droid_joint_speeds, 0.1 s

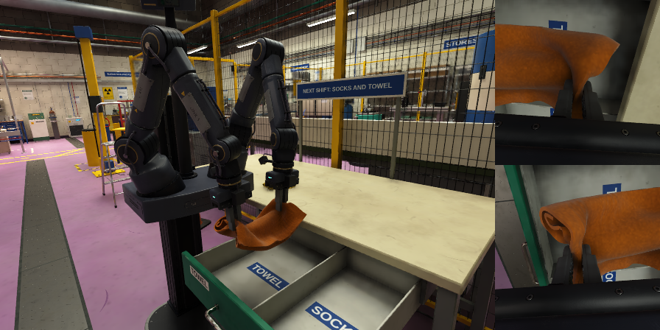R joints -38 44 -20 115 -2 29 24, 386 -54 903, 0 7 -100, -1 100 7, 11. L joints -23 37 -18 120 -11 27 19, 385 136 902, 0 -8 -100, 0 100 -8, 11. Torso joints 567. Base. Camera 964 -446 1249, -77 59 -24, 62 78 -5

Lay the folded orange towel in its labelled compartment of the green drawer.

[0.13, 0.65, 0.04, -0.16, 0.06, -0.43, 0.07, 0.95, 0.19, 0.65, -0.01, -0.09, -0.03, -0.58, 0.00, 0.94, 0.000, 0.000, 0.000, 0.00]
